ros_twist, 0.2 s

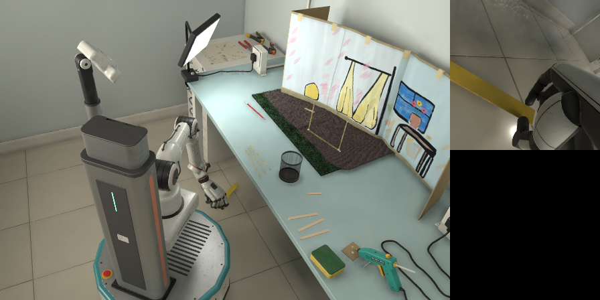R 526 -41 54, -14 2 -99, -12 -99 0, 13, tips 24 45 154, 24 94 155, 9 63 89, -14 61 80, -31 60 72. Camera -929 -662 1838, 71 28 -65, 38 -93 2

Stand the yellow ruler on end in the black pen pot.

twist: {linear: {x: -0.038, y: 0.050, z: 0.138}, angular: {x: 0.04, y: 0.55, z: 0.33}}
gripper: {position: 0.000}
thumb: {thumb_x: 0.000, thumb_y: 0.000, thumb_z: 0.000}
index: {index_x: 0.000, index_y: 0.000, index_z: 0.000}
middle: {middle_x: 0.000, middle_y: 0.000, middle_z: 0.000}
ring: {ring_x: 0.000, ring_y: 0.000, ring_z: 0.000}
little: {little_x: 0.000, little_y: 0.000, little_z: 0.000}
